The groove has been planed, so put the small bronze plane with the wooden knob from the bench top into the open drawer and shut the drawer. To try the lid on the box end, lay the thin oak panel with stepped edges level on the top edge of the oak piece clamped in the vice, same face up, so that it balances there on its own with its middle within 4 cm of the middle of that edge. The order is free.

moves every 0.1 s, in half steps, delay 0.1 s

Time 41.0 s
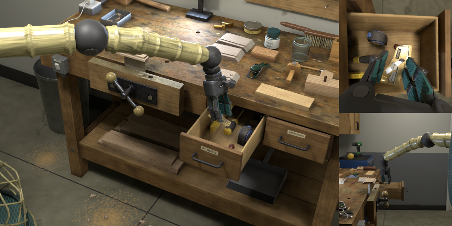C537 R549792634523594476428500430045e434693601

hold
hold
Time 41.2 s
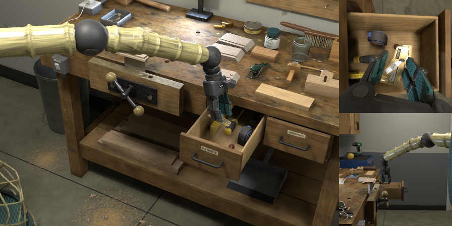C537 R549792635523594476428500430045e434693601

hold
R500512500
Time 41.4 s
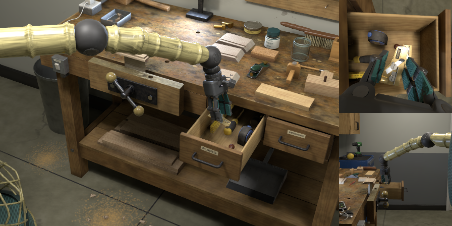C537 R549792635523594476428500430045e434693601

R498528501
R498550501
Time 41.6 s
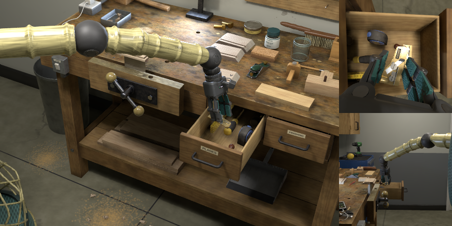C537 R548795635523594476428500430045e433696602

R498562501
R499576502
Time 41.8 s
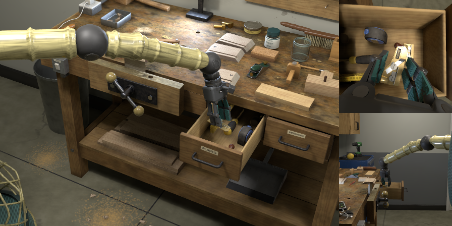C537 R548803634523594476428500430045e433702604

R499578502
R498570501
